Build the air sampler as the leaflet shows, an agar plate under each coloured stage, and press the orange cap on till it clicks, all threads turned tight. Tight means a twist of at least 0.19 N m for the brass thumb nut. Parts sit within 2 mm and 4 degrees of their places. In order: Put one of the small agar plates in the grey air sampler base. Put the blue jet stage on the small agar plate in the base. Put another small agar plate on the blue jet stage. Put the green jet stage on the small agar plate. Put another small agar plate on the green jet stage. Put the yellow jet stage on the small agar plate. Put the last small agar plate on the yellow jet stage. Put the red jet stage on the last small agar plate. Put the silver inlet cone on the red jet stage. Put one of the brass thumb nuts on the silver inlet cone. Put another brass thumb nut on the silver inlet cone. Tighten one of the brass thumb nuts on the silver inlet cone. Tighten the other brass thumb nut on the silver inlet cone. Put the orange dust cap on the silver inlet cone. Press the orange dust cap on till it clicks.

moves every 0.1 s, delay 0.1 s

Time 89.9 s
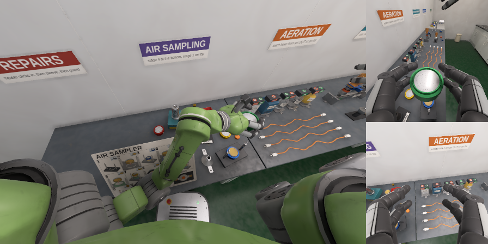C555 R640550329491558581599500511066t518459647i518541647m482541646r482458646e599572259 L559584312584537540543500410040t518530646i518474646m482458647r482541647e471623259

L513550501500493500500
L513551501501493500500
L512550501501492500500
L512550500500493500500
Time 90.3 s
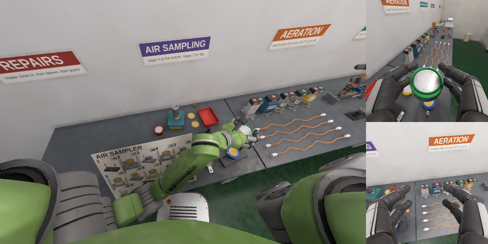C555 R640550329491558581599500511066t518459647i518541647m482541646r482458646e599572259 L565606313578538549553500415040t518530646i518474646m482458647r482541647e464631251

L511550500500493500500
L510551500500493500500
L509551500500494499500
L508549500500495499500
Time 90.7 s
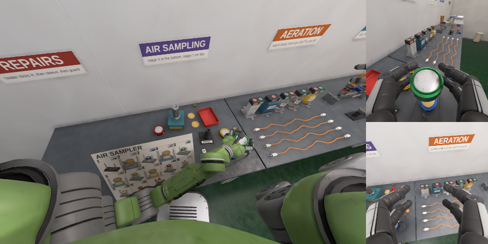C555 R640550329491558581599500511066t518459647i518541647m482541646r482458646e599572259 L570629314572538557562500422040t518530646i518474646m482458647r482541647e461635248

L506548500500496500500
L504540500500497500500
L501533499500498500500
L500523499
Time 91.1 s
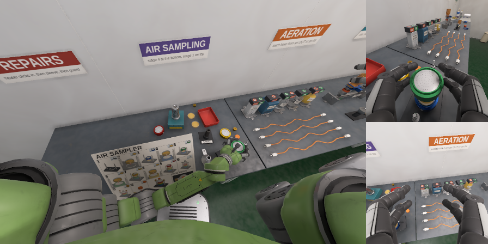C555 R640550329491558581599500511066t518459647i518541647m482541646r482458646e599572259 L574649315569538562567500426040t518530646i518474646m482458647r482541647e460638247

L499516499500499500500
L499508499
hold
hold
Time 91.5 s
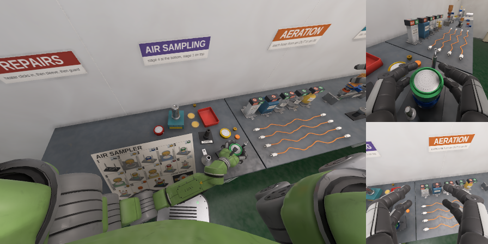C555 R640550329491558581599500511066t518459647i518541647m482541646r482458646e599572259 L574657315568538563568500427040t518530646i518474646m482458647r482541647e460639247

hold
hold
hold
L499498500
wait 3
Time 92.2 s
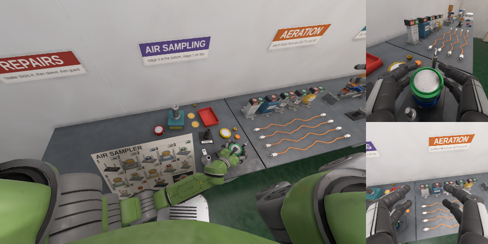C555 R640550329491558581599500511066t518459647i518541647m482541646r482458646e599572259 L574657315568538563568500427040t518530646i518474646m482458647r482541647e460639247

L498501497
L497503496
L497506496
L498507498
L499508499
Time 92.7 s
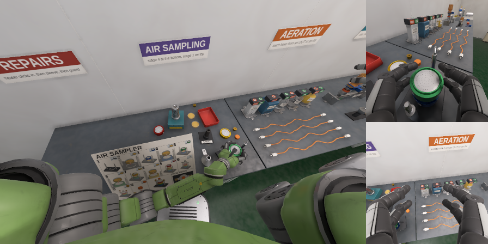C555 R640550329491558581599500511066t518459647i518541647m482541646r482458646e599572259 L573658314568538563568500427040t518530646i518474646m482458647r482541647e459639246

L499506500
L499504499
L499503499
hold
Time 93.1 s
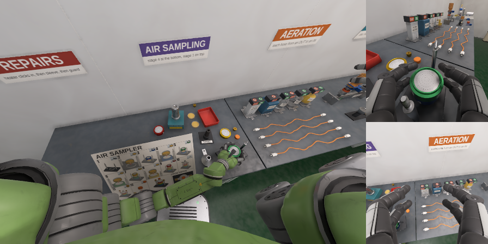C555 R640550329491558581599500511066t518459647i518541647m482541646r482458646e599572259 L573661314568538563568500427040t518530646i518474646m482458647r482541647e459639246

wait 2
Lt500502501i500498500m500506500r500494500
Lt500509501i500490501m500501500r500499500
Lt500517501i500480501m500494500r500506500
Lt500518500i500478500m500492500r500509500
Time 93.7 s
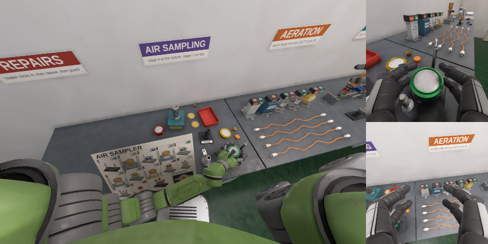C555 R640550329491558581599500511066t518459647i518541647m482541646r482458646e599572259 L573662314568538563568500427045t518532647i518471646m482458647r482542647e459639246

Lm500492500r500509500
Lm500495500r500505500
Li500497500m500498500
hold
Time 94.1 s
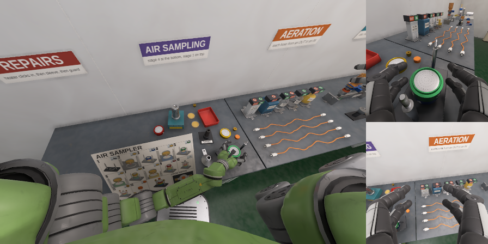C555 R640550329491558581599500511066t518459647i518541647m482541646r482458646e599572260 L573662314568538563568500427084t518550647i518450646m482450647r482550647e459639246

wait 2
R492504501500499500500t500499500i500501500 L499493499
R484510504499497500500 L498485500
R478514506499496500500 L495475503
R474517508499496500500e490519506 L491468508
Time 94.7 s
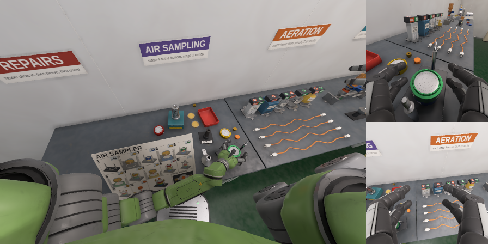C555 R637552330490558581599500513067t518458647i518542647m482541646r482458646e597574260 L573659314568538563568500427085t518550647i518450647m482450647r482550647e458639246

R467522510498494499500e488523508 L485463513499500501500
R462527513497491499500e486525509 L479459519
R459529514497489499500e484524509 L474458523499499501500
R457532514497488500500e482524508 L470460524
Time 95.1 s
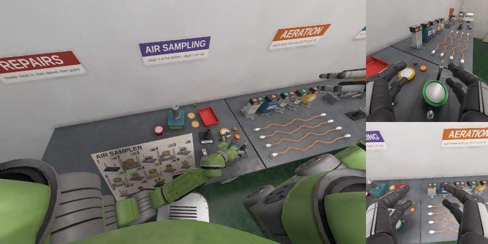C555 R624561335484560578598499521068t518458647i518542647m482541646r482458646e591583263 L567644320568539562568500427085t518550647i518450647m482450647r482550647e458637247

R457532514496488500500 L468460525499499501500
R457532514496487499500 L467463525499499502500
R457531515496486498500 L465464524499499502500
R457532515496485498500 L464465523499499501500
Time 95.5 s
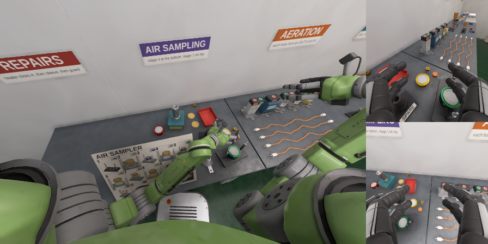C555 R606576341471564571592499538068t518458647i518542647m482541646r482458646e583593266 L554627331566541562569500427085t518550647i518450647m482450647r482550647e458635249

R457533514496484498500 L463465523499499501500
R458532514496484498500 L462466522498499502500
R458532514496484498500 L460467521498498502500
R458533514496484497500 L459467520499498502500
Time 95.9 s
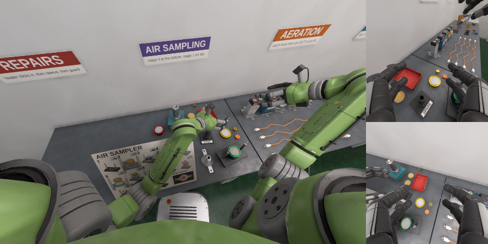C555 R587590348459569559581499558068t518458647i518542647m482541646r482458646e575599269 L539613341565544562569500428085t518550647i518450647m482450647r482550647e459631254

R458534514496484497500 L458467518499499502500
R458534513496483496500e485507509 L457467516498499502500e500492512
R458534513497483496500 L456467514498499502500e497485525
R459534513498484496500 L456468513498499502500e495481525
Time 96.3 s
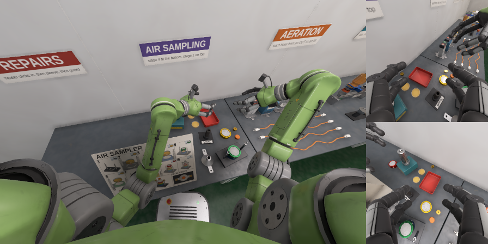C555 R569606354450575543565500576068t518458647i518542647m482541646r482458646e568603273 L521599349563547562570500429085t518550647i518450647m482450647r482550647e458625261

R459535513498484496500 L455469512498499502500
R460535513498485496500 L455469510498499502500
R460537512498485496500 L454470507498499502500
R461537512499486496500 L454470505498499502500
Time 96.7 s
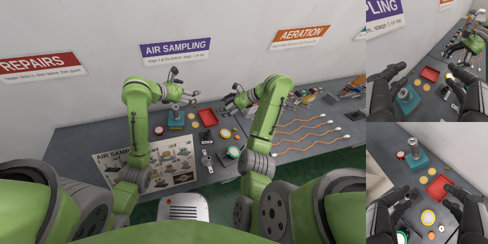C555 R552623359446579527545500590068t518458647i518542647m482541646r482458646e562609278 L502587354561550561571500430085t518550647i518450647m482450647r482550647e455617271

R462537511499487496500 L453470503
R463539511499487496500 L452470502499499501500
R464540511500488497500 L452471500499498502500e479474513
R466541510500489497500 L453471498499499502500e477474514
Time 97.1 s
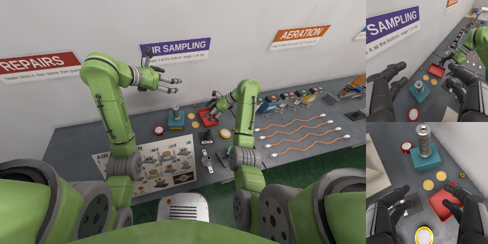C555 R535640364446583513525500597068t518458647i518542647m482541646r482458646e556614284 L481574356559553561572500430085t518550647i518450647m482450647r482550647e447605277

R470544509500490497500e492509508 L453471496499499501500e474476515
R474543508500492497500 L453472495499499501500e473476513
R481540505501494498500e494505505 L454474493499499501500e472476510
R489533503501496499500 L457476491499499501500e474477507
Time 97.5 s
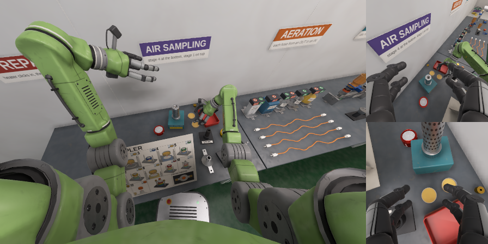C555 R522657368449586504509501600068t518458647i518542647m482541646r482458646e551616289 L461561355557555561573500431085t518550647i518450647m482450647r482550647e436593282

R495525501501497499500 L465479491e478480504
R499518500 L473484492499500501500e484483501
R501508500 L479487494
R502502499 L483490495
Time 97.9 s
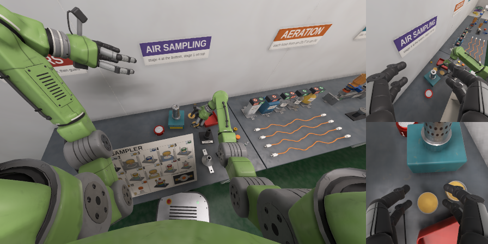C555 R519670369450586502504500600068t518458647i518542647m482541646r482458646e549618291 L445553353556557560573500432085t518550647i518450647m482450647r482550647e427585283

L490494496
hold
hold
hold
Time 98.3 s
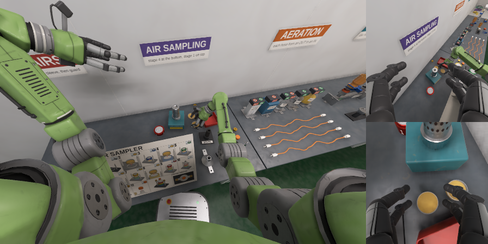C555 R519671369450586502504500600068t518458647i518542647m482541646r482458646e549619291 L440550352556557560573500432085t518550647i518450647m482450647r482550647e424582282

hold
hold
R502499499 L502499498
L503500498
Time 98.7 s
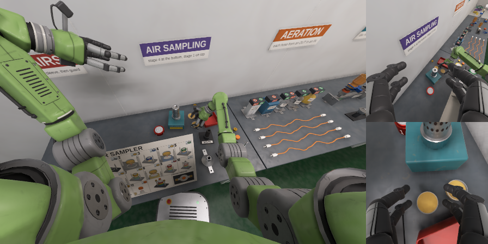C555 R519671369450586502504500600068t518458647i518542647m482541646r482458646e549619291 L440550352556557560573500432085t518550647i518450647m482450647r482550647e424582282

hold
R501499500 L501499498
hold
hold
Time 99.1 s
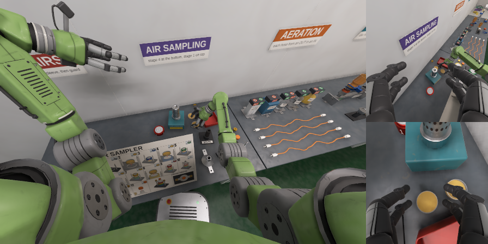C555 R519670370450586502504500600068t518458647i518542647m482541646r482458646e550619291 L440550351556557560573500432085t518550647i518450647m482450647r482550647e425582282

R500503498
R500508499t500502500i500498500m500498500r500502500
R500510499500499499500t500507500i500493500m500493500r500507500
R500508499t500512500i500488500m500488500r500512500
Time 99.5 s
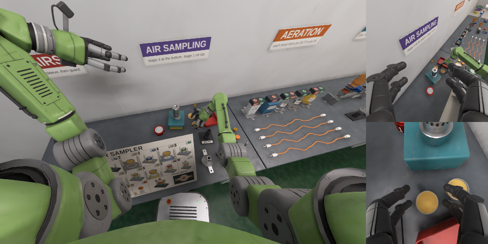C555 R519673370450587502504500600067t518459647i518541647m482541646r482459646e550619291 L440550351556557560573500432085t518550647i518450647m482450647r482550647e425582282

R500505499500500500500t500512500i500488500m500488500r500512500
Rt500512500i500488500m500488500r500512500
Rt500501500i500499500m500498500r500502500
Rt500500499i500498499m500494499r500506499
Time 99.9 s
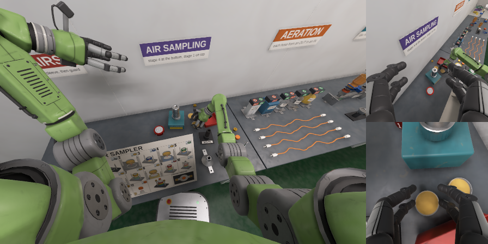C555 R519675370450587502504500600039t518473647i518528647m482532647r482467647e549619291 L440550351556557560573500432085t518550647i518450647m482450647r482550647e425582282

hold
hold
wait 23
R501493499
R500485499
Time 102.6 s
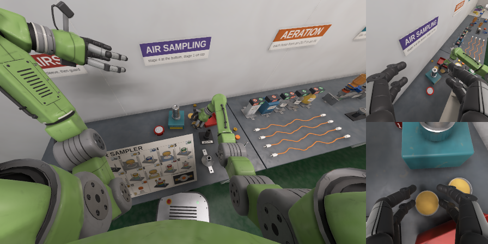C555 R519675370450587502504500600040t518472646i518528646m482533647r482467647e549619291 L440550351556557560573500432085t518550647i518450647m482450647r482550647e425582282

R500475498e500501502 Le500500500
R499468496500499500500e499498501
R496459493500498500500e498493502
R493451490500497500500
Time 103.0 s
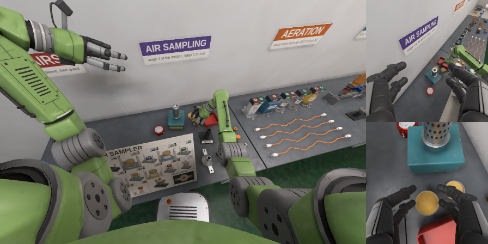C555 R519665369450587502503500600040t518472646i518528646m482533647r482467647e549618291 L440549351556557560573500432085t518550647i518450647m482450647r482550647e425581282

R489451484500497500500
R486452480500497500500
R482456475499496501500
R480461473
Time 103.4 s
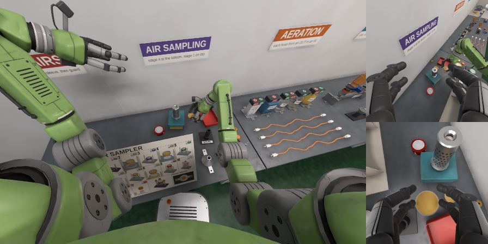C555 R514645363451587501500499600040t518472646i518528646m482533647r482467647e547614289 L440550351556557560573500432085t518550647i518450647m482450647r482550647e425581282

R481469474499498500500
R483477477499498500500
R487485481
R491490486
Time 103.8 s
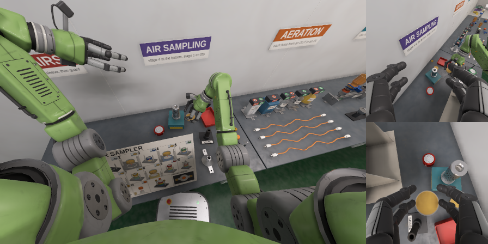C555 R506631353451587499497499600040t518472646i518528646m482533647r482467647e544608283 L440550351556557560573500432085t518550647i518450647m482450647r482550647e425581282

R496495493
R499498497500499500500
hold
hold
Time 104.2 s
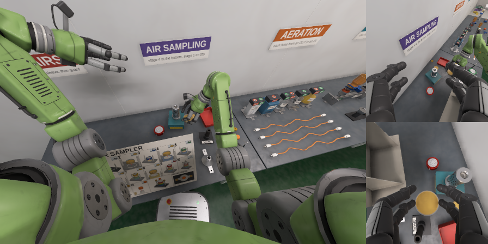C555 R504629350450587498496500600040t518472646i518528646m482533647r482467647e544607281 L440550352556557560573500432085t518550647i518450647m482450647r482550647e425581282

hold
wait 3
R501495499 L501495499
R501488499e501481498 L501488499e499490504
R501480499e501473498 L501480498e499483503
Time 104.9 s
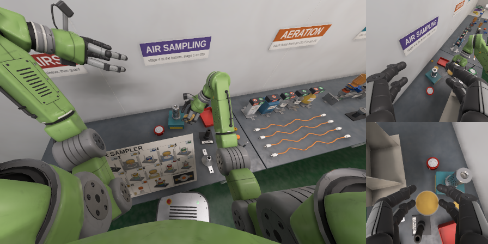C555 R504628350450587498495500600040t518472646i518528646m482533647r482467647e543606281 L440550352556557560573500432085t518550647i518450647m482450647r482550647e425581282

R501476499e500474500 L501476497e500478501
R501478498e500478501 L501477498e500479501
R501482499e500482501 L502482499e501483501
hold
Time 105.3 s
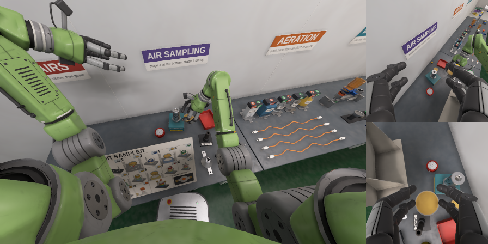C555 R504628350451587498495499600040t518472646i518528646m482533647r482467647e544604281 L440549351556557560573500432085t518550647i518450647m482450647r482550647e425581283

L501498499
hold
hold
hold
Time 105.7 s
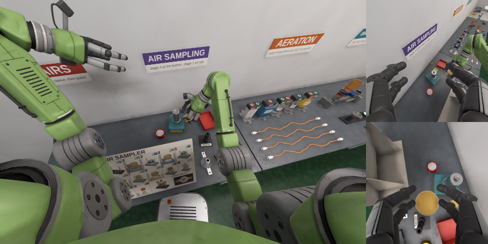C555 R504628350450587498495500600040t518472646i518528646m482533647r482467647e544605280 L440550352556557560573500432085t518550647i518450647m482450647r482550647e425581282

hold
hold
hold
hold
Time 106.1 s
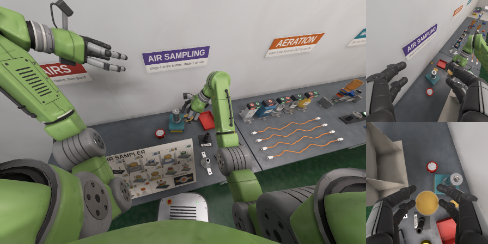C555 R504628350451587498495500600040t518472646i518528646m482533647r482467647e544605281 L440550352556557560573500432085t518550647i518450647m482450647r482550647e425581282

B500498500
B499492500
R501499498 B497482499
B495471499
B493461499
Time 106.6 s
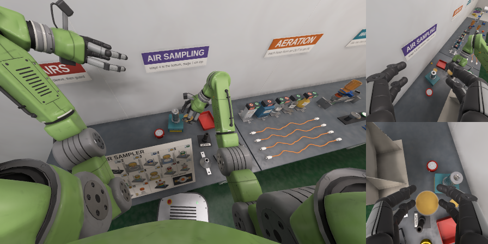C555 R504628349451587498495500600040t518472646i518528646m482533647r482467647e546605280 L441550351556557560573499432085t518550647i518450647m482450647r482550647e427581282

B491453499
R504499498500500501500 B490446498
B490440498
R499499499 B489436498
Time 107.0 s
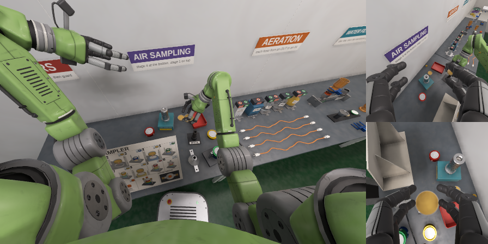C555 R504628350450587498496500600040t518472646i518528646m482533647r482467647e544605280 L441549351556557560573500432085t518550647i518450647m482450647r482550647e426581282

B489435498
B489436498
B489438498
B489441498
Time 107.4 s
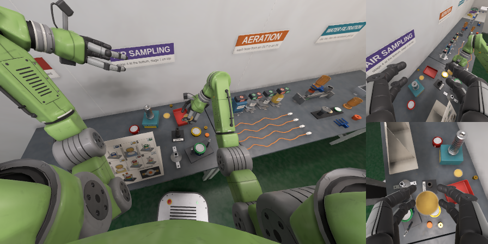C555 R503628350450587498495500600040t518472646i518528646m482533647r482467647e543605280 L440550352556557560573500432085t518550647i518450647m482450647r482550647e424581282

B491447498
B492454499
B493462499
B495472499
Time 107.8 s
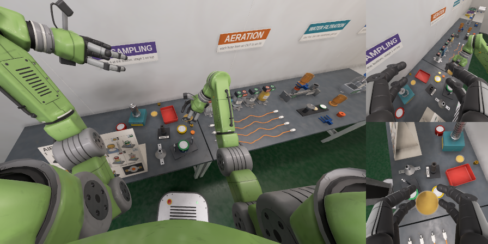C555 R503628350450586498495500600040t518472646i518528646m482533647r482467647e542605281 L440549352556557560573500432085t518550647i518450647m482450647r482550647e423581283

B497483499
B499493500
hold
hold
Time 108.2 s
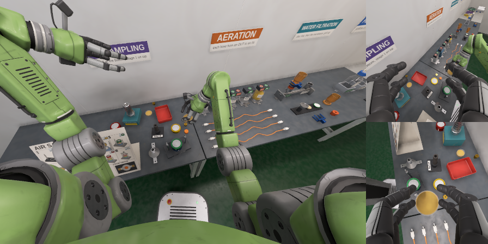C555 R503628350450586498495500600040t518472646i518528646m482533647r482467647e542605281 L440549352556557560573500432085t518550647i518450647m482450647r482550647e423581283

hold
hold
hold
hold
